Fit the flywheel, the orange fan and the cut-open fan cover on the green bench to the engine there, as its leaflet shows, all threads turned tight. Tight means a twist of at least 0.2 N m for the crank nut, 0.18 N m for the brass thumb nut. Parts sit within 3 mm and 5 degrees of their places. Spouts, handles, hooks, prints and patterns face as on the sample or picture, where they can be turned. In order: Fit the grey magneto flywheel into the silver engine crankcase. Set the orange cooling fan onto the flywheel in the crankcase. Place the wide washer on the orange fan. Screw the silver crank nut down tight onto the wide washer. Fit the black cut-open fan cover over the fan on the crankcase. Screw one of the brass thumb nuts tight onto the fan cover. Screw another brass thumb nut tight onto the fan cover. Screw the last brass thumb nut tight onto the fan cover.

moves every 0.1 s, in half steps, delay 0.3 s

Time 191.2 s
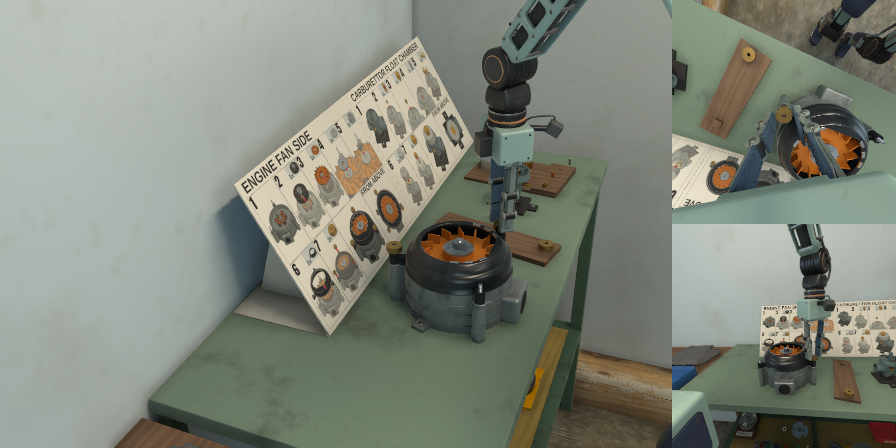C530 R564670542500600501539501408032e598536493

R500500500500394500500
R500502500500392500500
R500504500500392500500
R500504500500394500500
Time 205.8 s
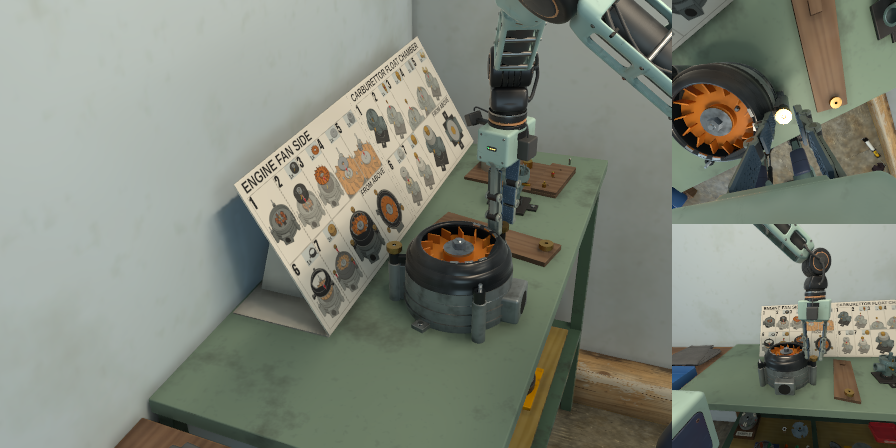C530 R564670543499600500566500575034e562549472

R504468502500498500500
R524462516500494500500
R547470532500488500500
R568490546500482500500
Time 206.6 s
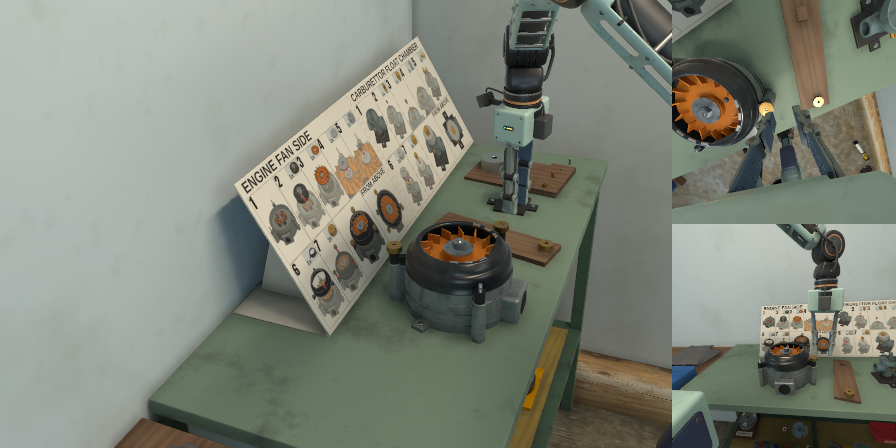C530 R575664550499600501557500582032e569546479

R532576519501478499500
R513568507501484499500
R501548501
R500524500
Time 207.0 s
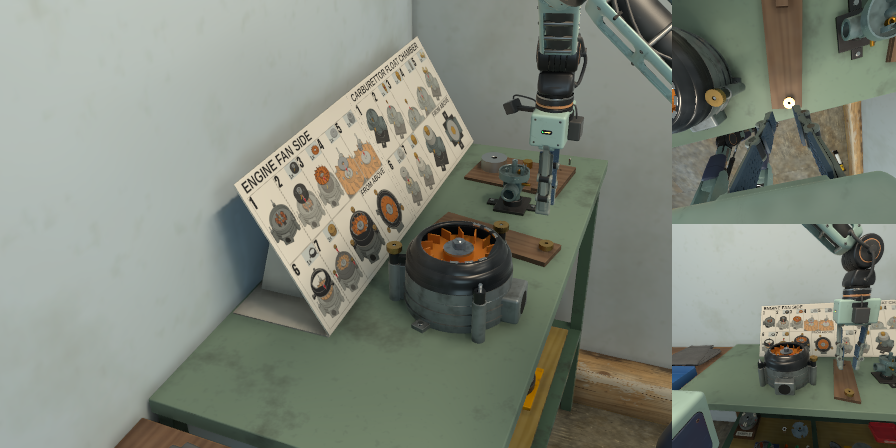C530 R589673559499600500542500591032e573550491

hold
hold
hold
R500514500501500501507
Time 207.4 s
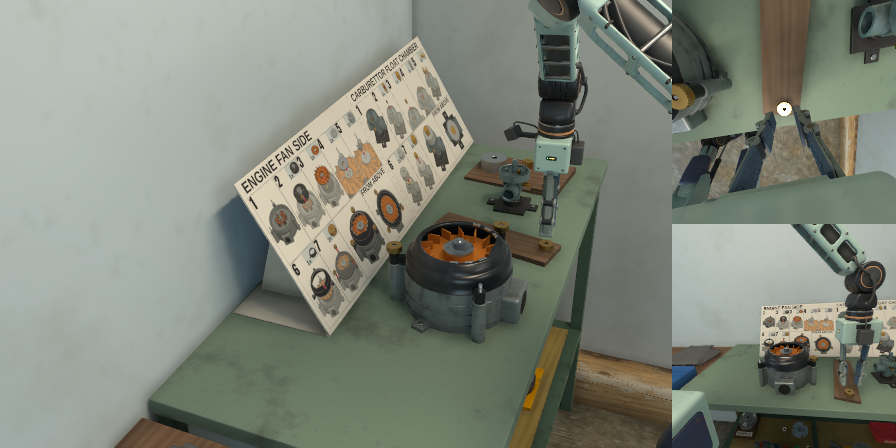C530 R590684560500600500535500593032e573556497

R500528500
R500534500500498500500
R497534500e491524511
R500528500
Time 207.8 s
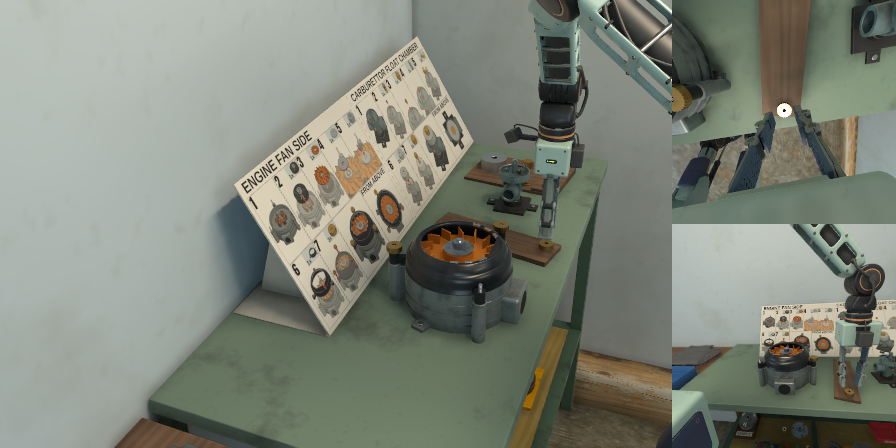C530 R590686560499600501536499593038e574556497

R500522500
R500512500
hold
hold
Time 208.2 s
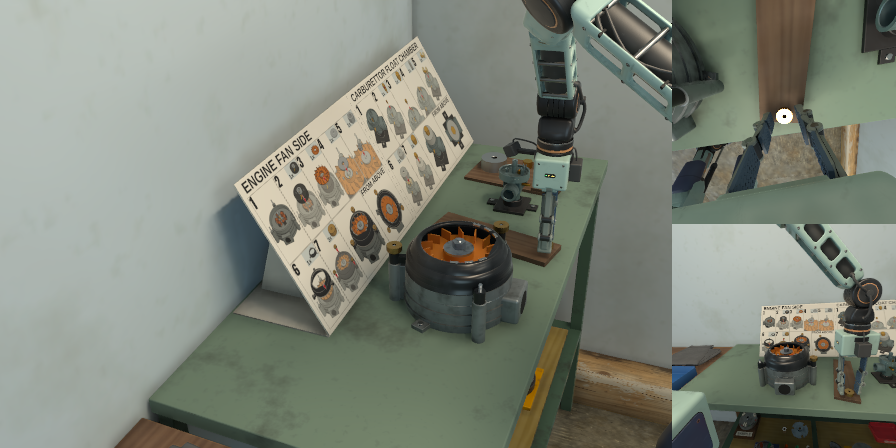C530 R590693560500600501535499594039e572561500

R501500499500500500474
hold
hold
hold
hold
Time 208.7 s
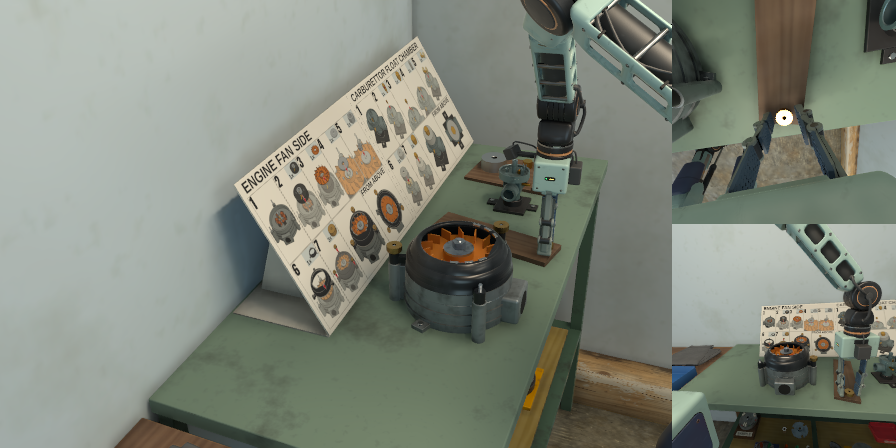C530 R590693560500600501535499594036e572561500

hold
hold
hold
R497484497
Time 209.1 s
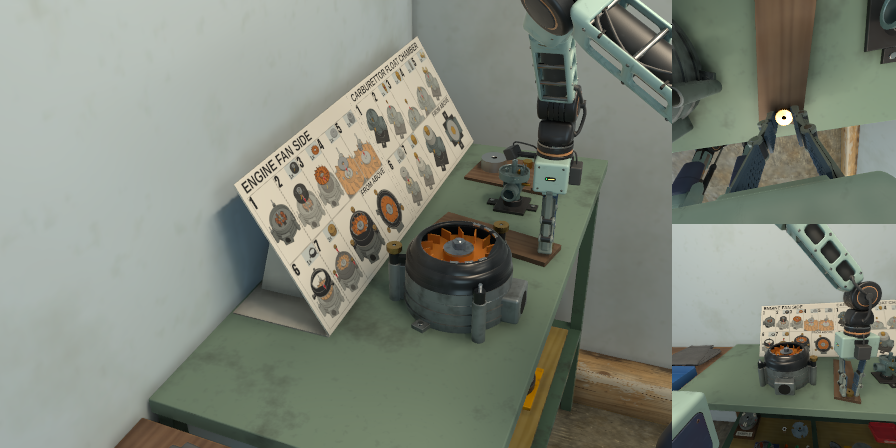C530 R590694560500600501535499594026e572561500

R496466490
R487454469500492500500
R476450448500480500500
R470450437500472500500
R472454436499468499500
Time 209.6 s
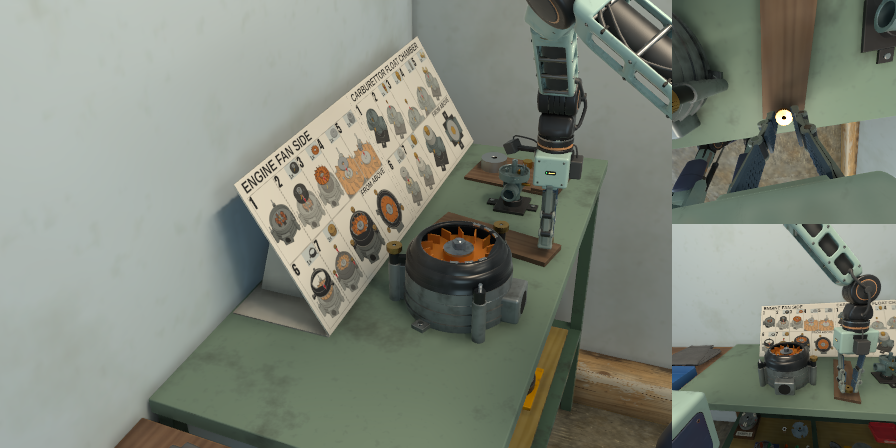C530 R589688557499600501533499594026e573556496

R473458437499464499500
R473458437499464499500
R473458437499466499500
R470460437499466499500
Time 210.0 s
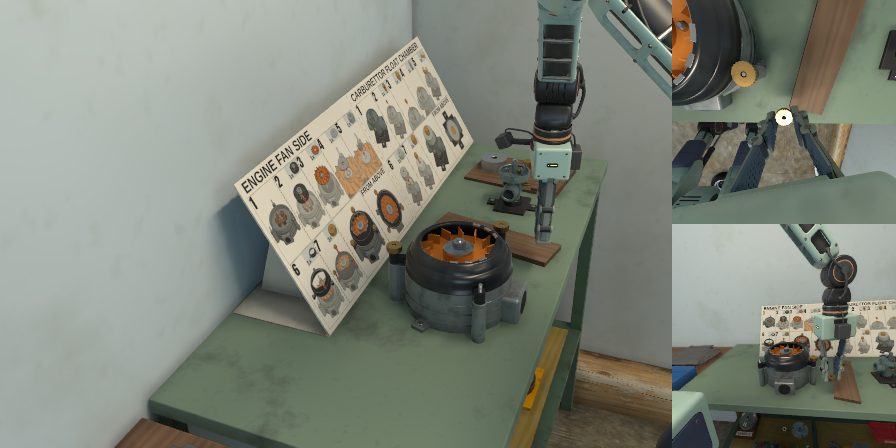C530 R583677543499600502510499600026e574544482

R470460437497464500500
R470460437499464501500
R468460437499464501500
R465464437499466499500
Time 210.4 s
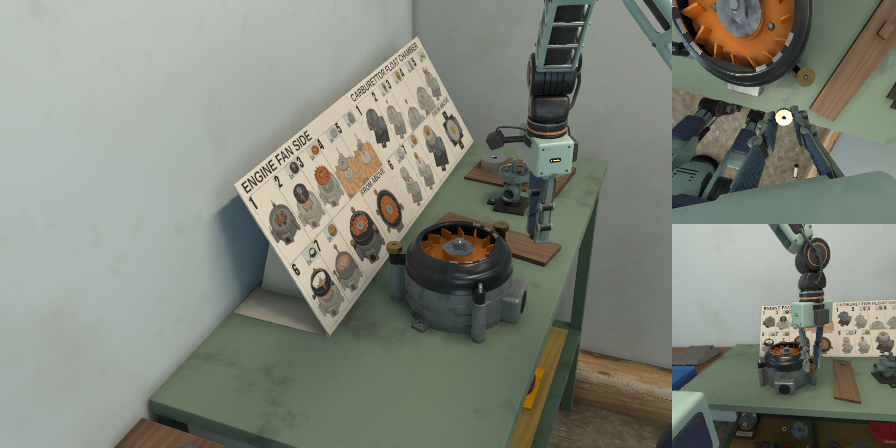C530 R577670531500600501487498599026e577536472

R459468437499466499500
R455472441499466499500
R448478445500464500500
R442486448499464501500
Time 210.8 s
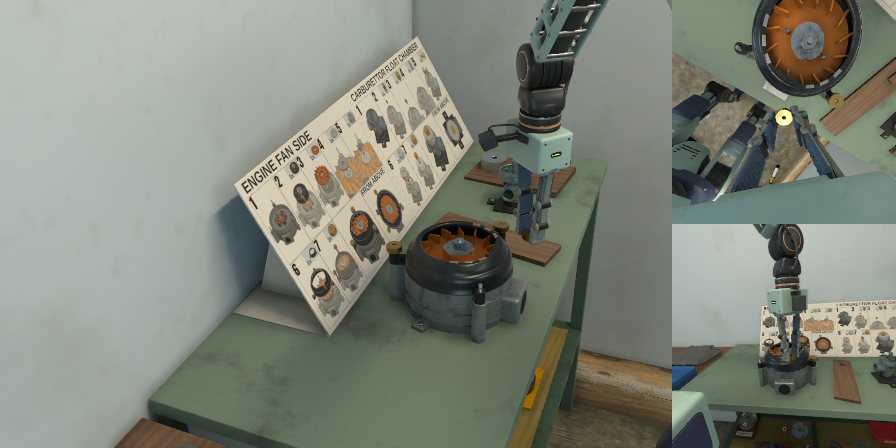C530 R570661517499600501461499592026e585528459

R438494449499464501500
R436504456500466500500
R442524462500470500500
R454542469499476501500
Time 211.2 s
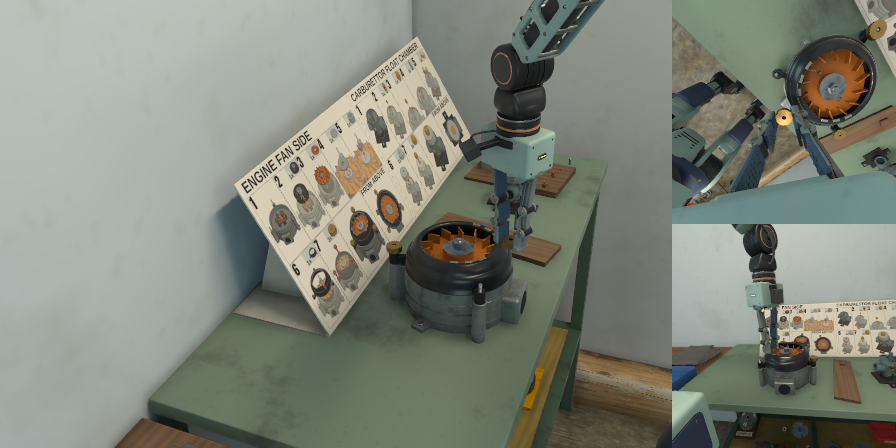C530 R559657504499600501438499578026e589524451

R475544482499486501500
R493536496499488501500
R500520500499458501500
R501506501500420500500
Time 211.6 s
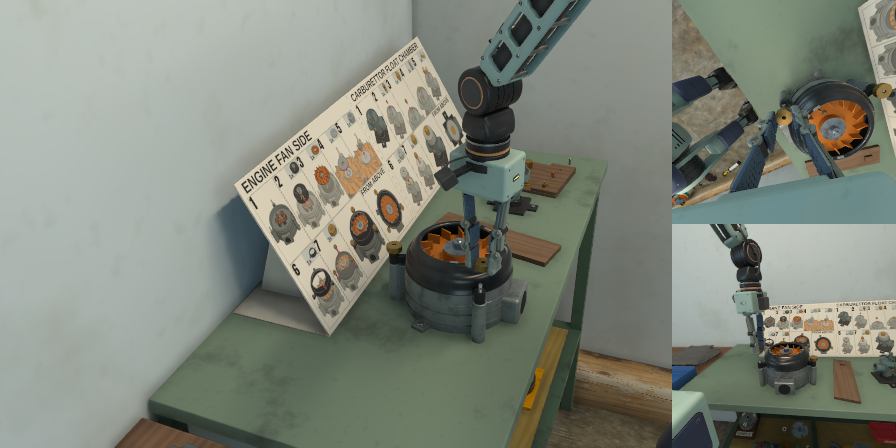C530 R547663496500600501423500564026e583527449

R500498500501404501500
R500500500500402500500
R501500501500402500500
R500498500500398500500
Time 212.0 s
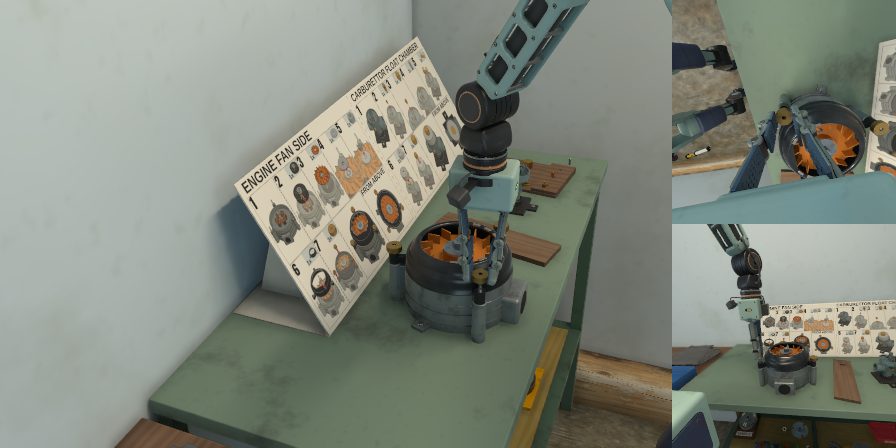C530 R547667496499600501404499527026e581529453

R500498500500400500500e512496519
R500500500500400500500
R499500501500398500500
R501500501500400500500
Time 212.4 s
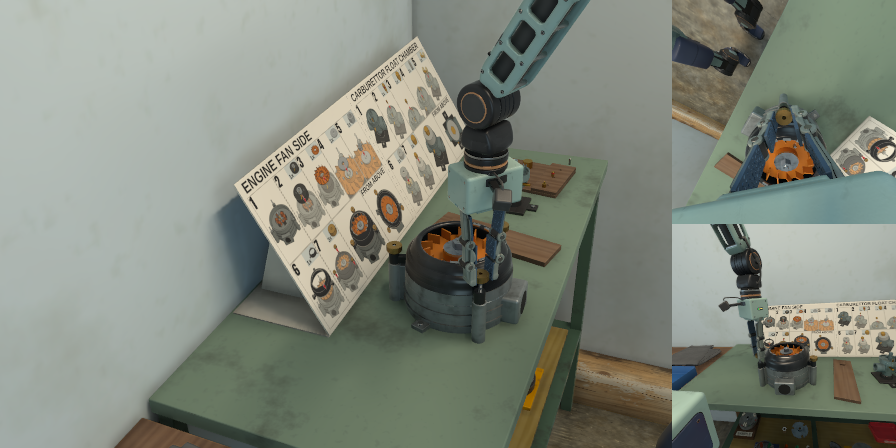C530 R547667496499600501411499454026e586527458

R500500500500402500500
R500500500500400500500
R500500500500400500500
R500500500500408500500
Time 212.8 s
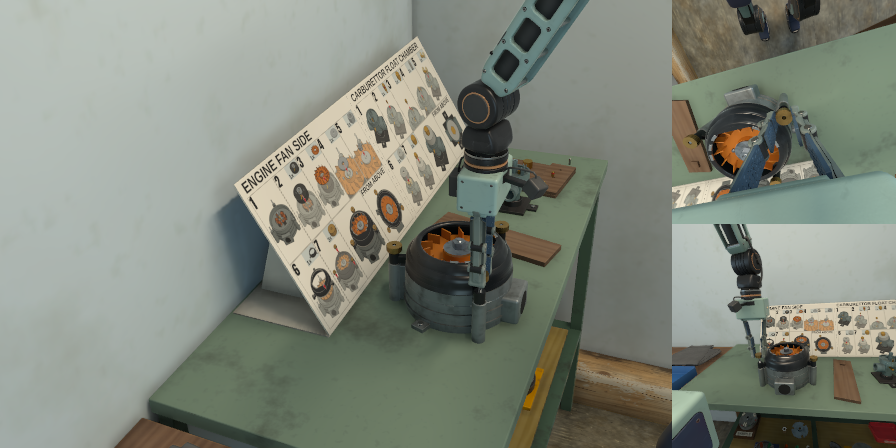C530 R547667496499600500475500403026e589527464

R500500500500440500500
hold
hold
hold
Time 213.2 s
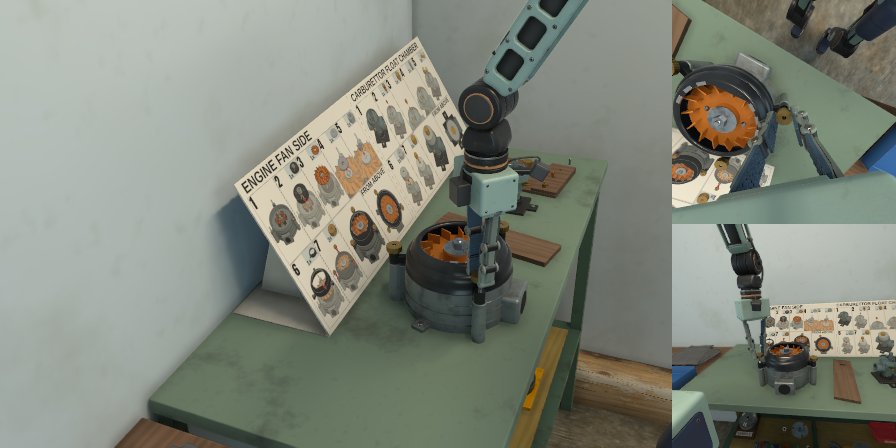C530 R547667496499600500535501406026e591526467

R500500500500500500500
R501502499
R503506500
R503508500
R500510500
R499510499
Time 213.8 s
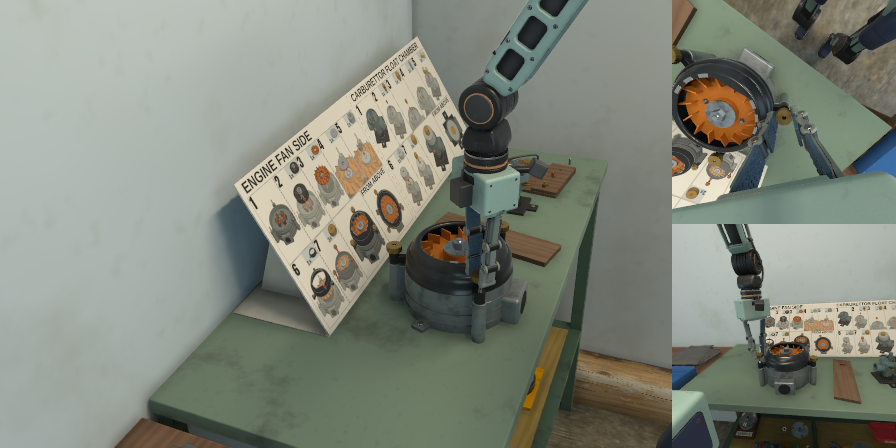C530 R547667496499600500538501408026e592527468

R499508501
R500508500
R500508500
R500510500
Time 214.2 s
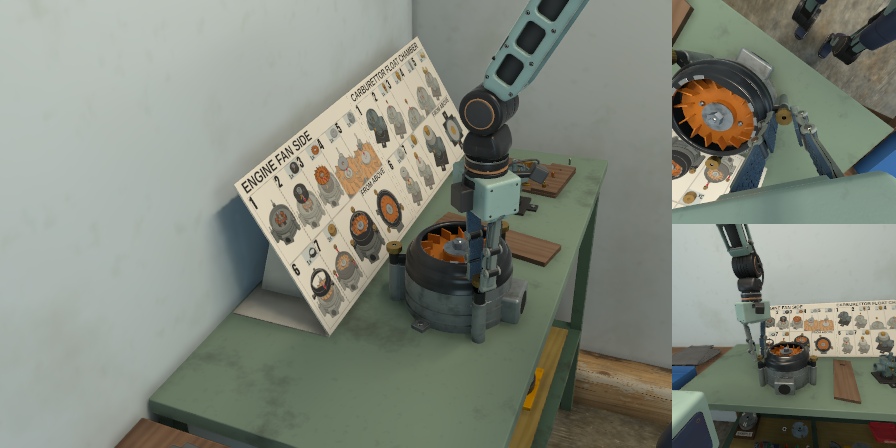C530 R547669496499600500538501408026e590527469

R499506499
R500500500
hold
hold
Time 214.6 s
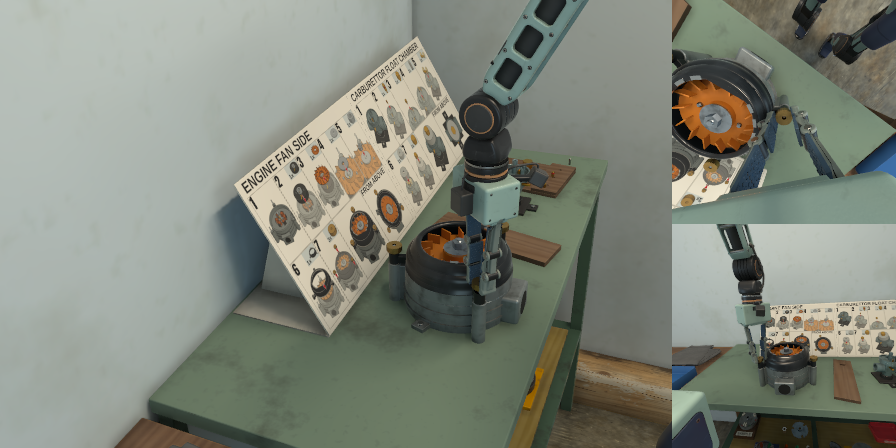C530 R547671496499600500538501408026e589528470

hold
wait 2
R499500499501542499500
R499502499501586499500
R499502499500604500500
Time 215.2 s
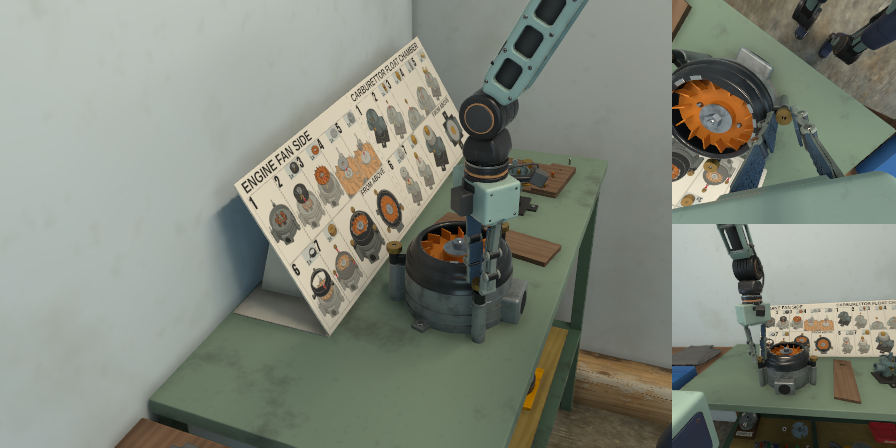C530 R547671496499600500538501408026e589528470

R499502499500604500500
R499502499500606500500
R499502499500606500500
R499502499500604500500
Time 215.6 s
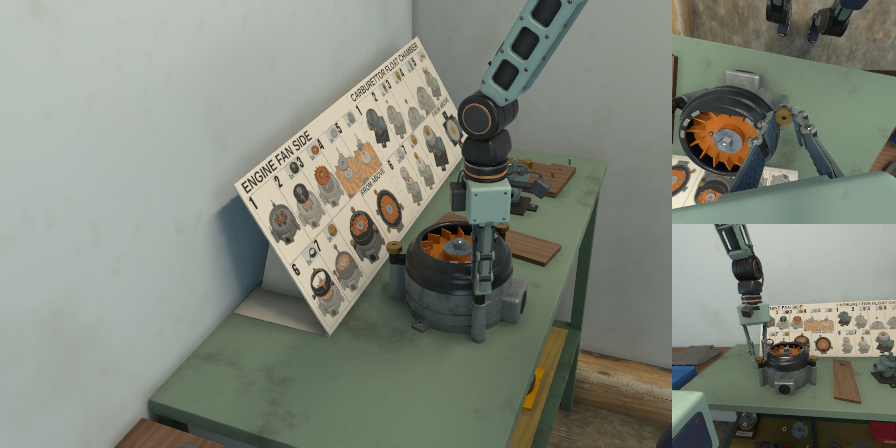C530 R547671496499600500489500401026e587528466

R499502499500604500500
R499502499500602500500
R499502499500606500500
R499502499500606500500
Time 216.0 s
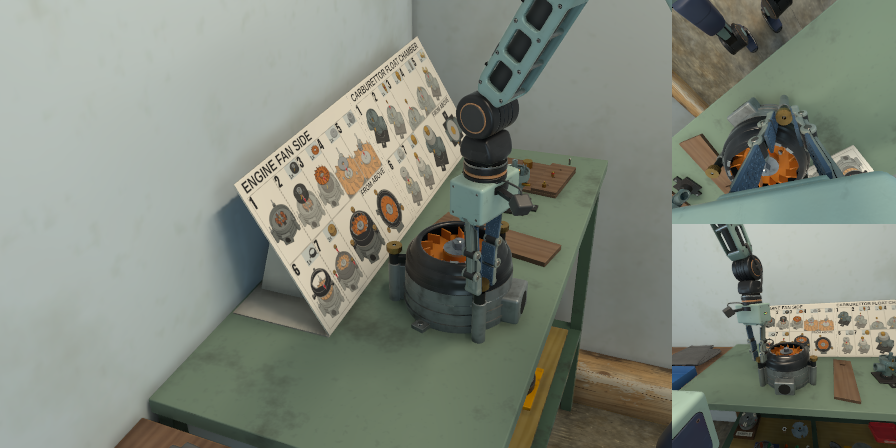C530 R547671496500600500416500446026e582529460

R499502499500604500500
R499502499500602500500
R499502499500604500500e475514463
R499502499501606499500
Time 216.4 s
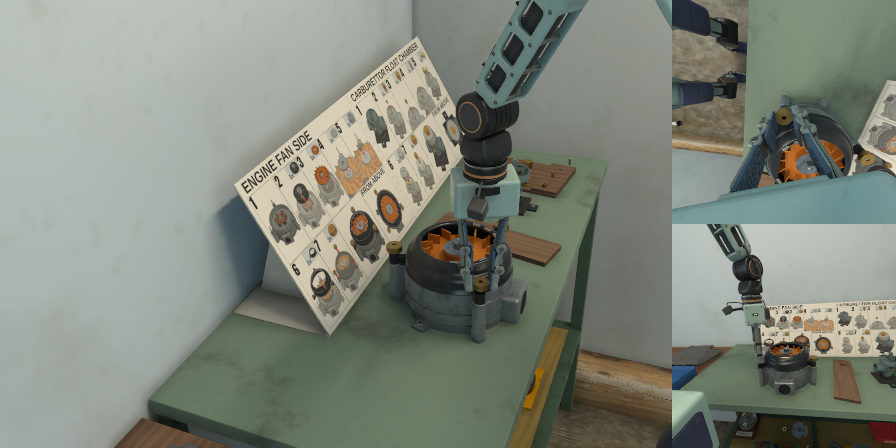C530 R547671496500600500401500513026e579530455

R499502499501606499500
R499502499500606500500
R499502499500604500500
R499502499500604500500
